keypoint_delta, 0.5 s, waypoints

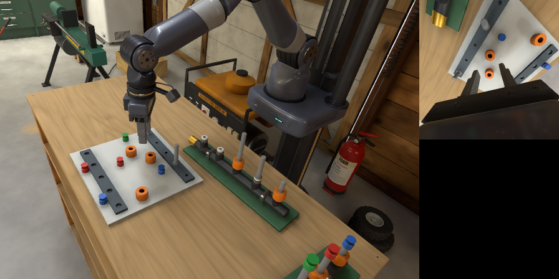R -132 473 634, 1 100 1, -2 1 -100, 46. Base. Camera 577, 6 60 80, 100 -10 0

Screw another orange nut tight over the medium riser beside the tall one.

R454545516484500497515499501
